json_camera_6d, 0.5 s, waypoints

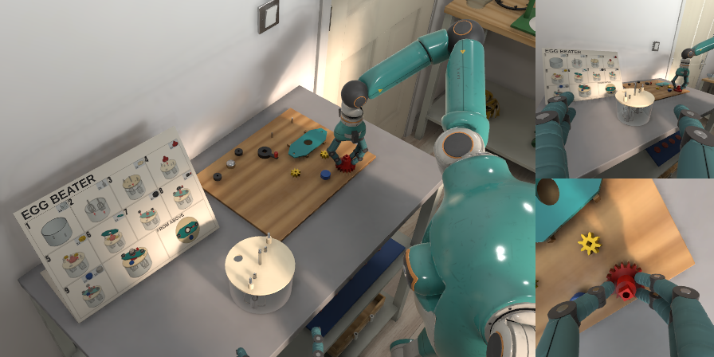R 226 -56 1625, 0 69 72, 97 -18 18, 26, tips 0 -22 145, 12 21 146, -12 21 147. L 23 314 1050, -33 -63 70, 94 -24 23, 126, tips 0 75 145, 12 -74 147, -12 -74 147. Base. Camera 1170, 0 -70 -72
{"right": {"position": [0.226, -0.056, 1.625], "rotation": [-0.254, -0.697, 0.671, 0.967, -0.183, 0.176], "gripper": 0.026, "thumb": [0.000, -0.022, 0.145], "index": [0.012, 0.021, 0.146], "middle": [-0.012, 0.021, 0.147]}, "left": {"position": [0.023, 0.314, 1.050], "rotation": [-0.021, -0.741, -0.671, 0.944, -0.235, 0.230], "gripper": 0.126, "thumb": [0.000, 0.075, 0.145], "index": [0.012, -0.074, 0.147], "middle": [-0.012, -0.074, 0.147]}, "base": [0.000, 0.000, 0.000]}

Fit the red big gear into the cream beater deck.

{"right": {"position": [0.226, -0.057, 1.625], "rotation": [-0.248, -0.697, 0.673, 0.969, -0.179, 0.173], "gripper": 0.002, "thumb": [0.000, -0.015, 0.144], "index": [0.012, 0.014, 0.147], "middle": [-0.012, 0.013, 0.146]}, "left": {"position": [0.023, 0.314, 1.050], "rotation": [-0.022, -0.741, -0.671, 0.944, -0.236, 0.230], "gripper": 0.126, "thumb": [0.000, 0.075, 0.145], "index": [0.012, -0.074, 0.147], "middle": [-0.012, -0.074, 0.147]}, "base": [0.000, 0.000, 0.000]}
